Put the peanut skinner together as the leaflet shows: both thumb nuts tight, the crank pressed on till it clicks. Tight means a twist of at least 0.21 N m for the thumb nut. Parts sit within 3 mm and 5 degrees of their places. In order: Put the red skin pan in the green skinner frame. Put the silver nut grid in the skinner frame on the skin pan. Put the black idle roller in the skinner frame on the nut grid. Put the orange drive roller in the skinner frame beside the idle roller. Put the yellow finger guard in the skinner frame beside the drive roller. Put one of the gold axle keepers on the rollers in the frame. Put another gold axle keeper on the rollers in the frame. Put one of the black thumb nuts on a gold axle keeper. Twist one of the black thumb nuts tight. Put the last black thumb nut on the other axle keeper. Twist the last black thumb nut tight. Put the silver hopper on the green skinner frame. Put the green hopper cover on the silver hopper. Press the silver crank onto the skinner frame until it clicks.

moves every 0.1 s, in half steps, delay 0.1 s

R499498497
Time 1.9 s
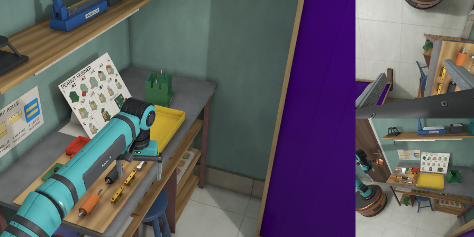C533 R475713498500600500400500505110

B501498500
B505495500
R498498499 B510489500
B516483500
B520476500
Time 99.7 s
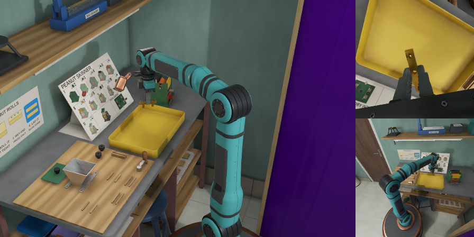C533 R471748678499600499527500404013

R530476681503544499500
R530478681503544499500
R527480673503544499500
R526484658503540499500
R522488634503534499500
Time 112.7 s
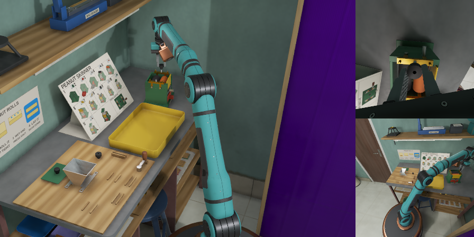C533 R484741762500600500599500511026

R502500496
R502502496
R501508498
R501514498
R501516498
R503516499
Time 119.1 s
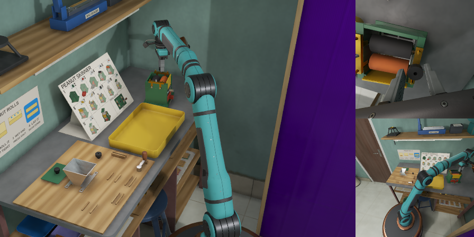C533 R484746762500600500466500594036

R501498498500344500500
R501496498500344500500
R501496498500346500500
R501496498502346501500
R503496499501346503500
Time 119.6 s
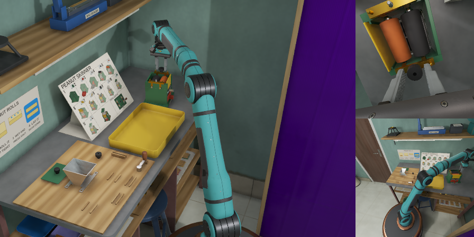C533 R484746762501600500401501510036

R503496499501346503500
R503496499499346502500
R503498499500344500500
R502498496500344500500
R502498496500344500500
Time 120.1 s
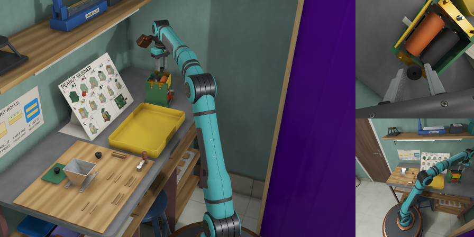C533 R484746762500600500431500427036

R502496496500346500500
R501496498499346502500
R503496499500346500500
R503496499498346499500
R503496499498344499500
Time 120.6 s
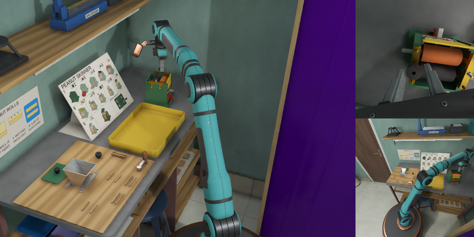C533 R484746762500600501526501404036

R501496498498344499500
R501498498498344499500
R501498498500346500500
R501498498500366500500
R501496498500408500500
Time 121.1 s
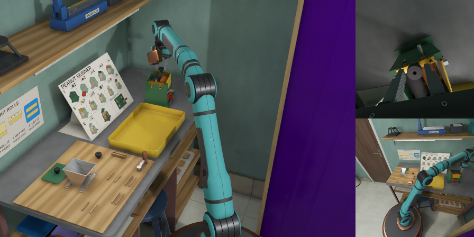C533 R484746762500600500596500473036

hold
hold
hold
hold
hold
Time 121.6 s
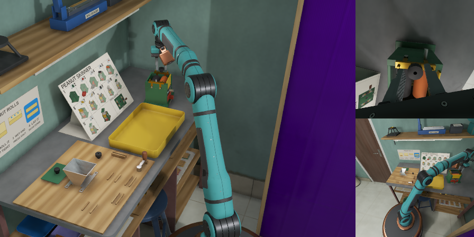C533 R484746762500600500599500513036

R504498497500546500464
R504498497500592500500
R502498496500632500500
R501498498500648500500
R501498498500652500500
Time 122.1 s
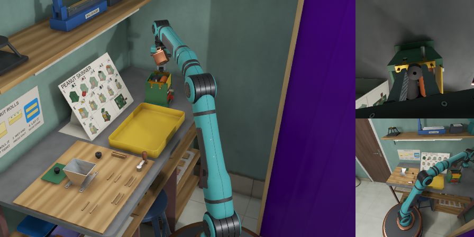C533 R484746762500600500598500478026

R501498498500654500500
R501498498500654500500
R502498496500656500500
R502496496500656500500
R502496496502656501500
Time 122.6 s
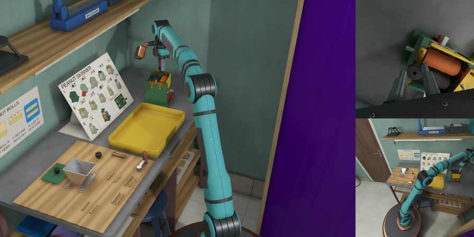C533 R484746762500600500533500406026

R502496496502654501500
R502496496500654500500
R502496496500654500500
R502496496500656500500
R502496496500656500500
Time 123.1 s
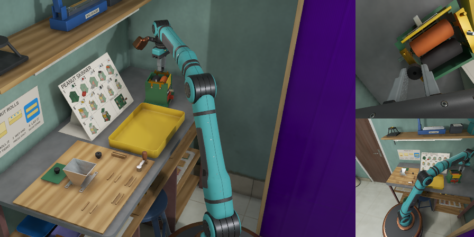C533 R484746762500600500437500422026

R502496496500656500500
R502496496501654498500
R502496496501654498500
R502496496500654500500
R502496496500656500500
